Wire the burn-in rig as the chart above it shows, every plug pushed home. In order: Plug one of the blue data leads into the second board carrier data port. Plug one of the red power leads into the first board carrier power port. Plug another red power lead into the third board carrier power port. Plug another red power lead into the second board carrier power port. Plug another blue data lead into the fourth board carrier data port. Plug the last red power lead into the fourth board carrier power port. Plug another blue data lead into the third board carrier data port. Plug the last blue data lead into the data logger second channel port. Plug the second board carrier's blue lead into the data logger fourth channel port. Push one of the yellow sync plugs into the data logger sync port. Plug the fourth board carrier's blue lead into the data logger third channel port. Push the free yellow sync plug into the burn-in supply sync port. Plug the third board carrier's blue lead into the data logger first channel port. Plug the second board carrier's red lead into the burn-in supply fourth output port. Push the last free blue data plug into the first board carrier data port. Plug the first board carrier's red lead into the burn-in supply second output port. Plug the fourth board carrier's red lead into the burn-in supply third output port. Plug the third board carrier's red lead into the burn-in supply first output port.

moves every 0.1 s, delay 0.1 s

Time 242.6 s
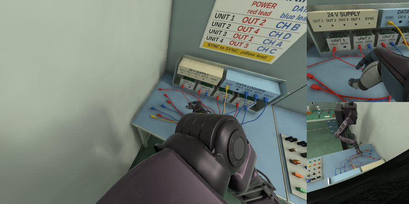C555 R555641342459575552578499563015t513520604i513559605m505536562r492534555l482533550e576605240 E455555

R451510488499481499500e503499504
R451509485499481499500e503499505
R451509484498482499500e502501506
R451509484498482499500e500503509
R451511485499482498500e498506511
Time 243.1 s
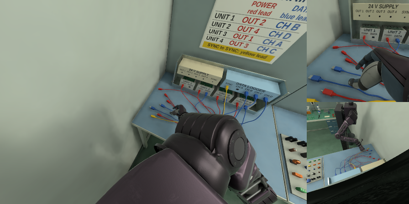C555 R529647334446577534553499585015t513520604i513559605m505536562r492534555l482533550e576606242 E455555

R455513487499484498500e496509512
R467516494499490499500e492511511
R479517500e489511508
R489511501e493506504
Re498502502
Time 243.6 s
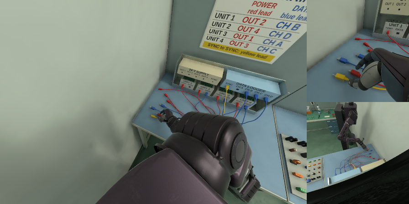C555 R512654330443579523536499593015t513520604i513559605m505536562r492534555l482533550e572611247 E455555

R499501500
hold
R497501501500499500500
R489507504
R481513507499498500500
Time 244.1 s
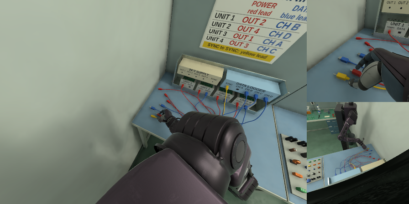C555 R510655331443579522535499594015t513520604i513559605m505536562r492534555l482533550e571612248 E455555

R479516508
R482516507500498500500
R488513504
R494509501
R497505500
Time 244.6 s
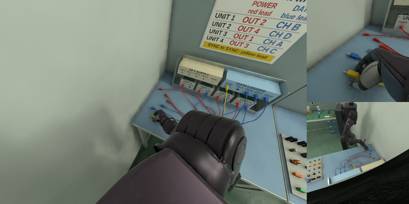C555 R502663334442579520532500595015t513520604i513559605m505536562r492534555l482533550e563618252 E455555

hold
hold
Rt500505500i500496500
hold
Ri500496500
Rt500504500i500496500
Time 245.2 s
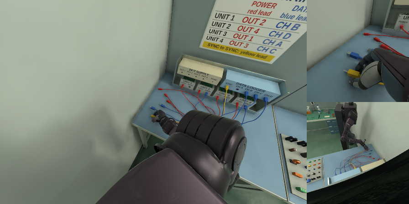C555 R502663334442579520532499595010t513524604i513556605m505536562r492534555l482533550e563618252 E455555

Rt499504500i500496500
Ri500496500
Rt500504500i501496500
Rt500504500i500496500
Rt500501500i500499500
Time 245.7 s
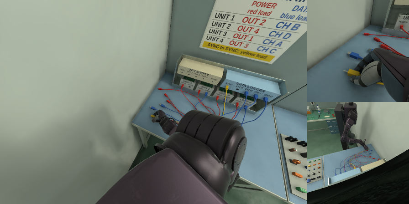C555 R502663334442579520532499595003t512528605i513551606m505536562r492534555l482533550e563618252 E455555

Rt501506498i501494498m500500499l500500499
Rt501511496i502489496m500500497r500500498l500500498
Rt502515494i503486494
R499500499i502487495m500500497r500500497l501500498
R500496499i502486495m500500497l501500498
R502488500500501501500r500500498
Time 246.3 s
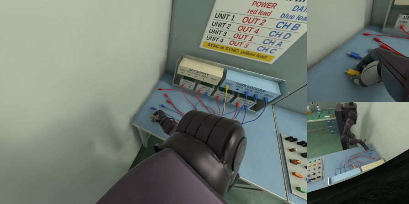C555 R502663334442579520532500595001t513530604i514550605m505537559r492534553l482533548e563618252 E455555

R506479500500502500500t501509497i501490497m500500497r500500498l500500498
R512476504500506500500t500505499i500494498r500500498l500500498
R520479511501513499500m500500497r500500498e500499496
R524485515502517498500i501494498r500501498e498501500
R524490517502518497500t501508498i501493498m500501499l500501499e496503503
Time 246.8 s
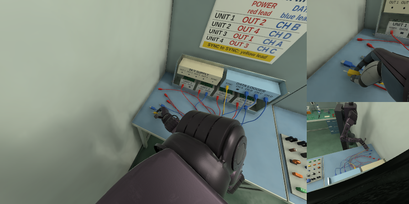C555 R509653337446579528545499589002t512529604i513550605m506537555r492533550l482533545e565616251 E455555

R524492518502519497500t501507498i501494498e496503507
R524492518503519498500t501508498r500501499e493505507
R525492518503519498500t501507498e492506508
R525492518502519497500e490507510
R525491518502518497500
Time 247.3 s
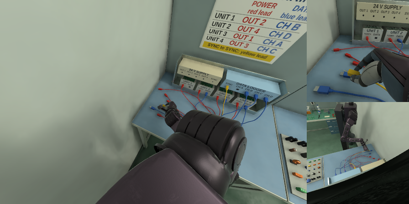C555 R524649347462579548572493569002t512529604i513551605m506538555r492535549l482534544e562619255 E455555

R526491517501518498500t501507498i501493498
R527490516501519498500i501494498
R528489516501519498500i501493498
R529489515501519499500e490505517
R530489514501519499500e492504520
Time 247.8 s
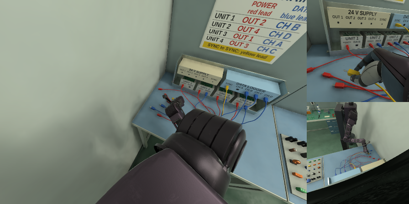C555 R540644357483579559591489540002t513529604i513551605m506538555r492535549l482534544e554623262 E455555

R531487513500519500500e484506519
R533485513500519500500i501494498e467510517
R533485511500518500500t501508498i501492498e454511519
R534485508499519501500t501510497i502491497m500500499r499501499l500501499e451508524
R535484506499519501500t501511496i502489496e456503531
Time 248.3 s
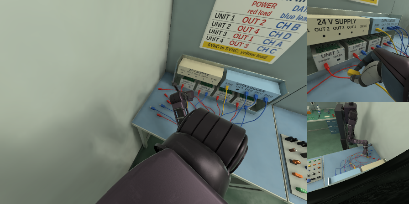C555 R559636363504579561599490507002t513529604i513551605m506538555r492535549l482534544e537627272 E455555

R536483505499519501500t501512496i502487496e462497535
R536483501500519502500t502514495i502486495m500500499r500501499e467493537
R536481497500519503500e472489538
R537480493500518503500l500500499e478486540
R539480492501518504500e485483542
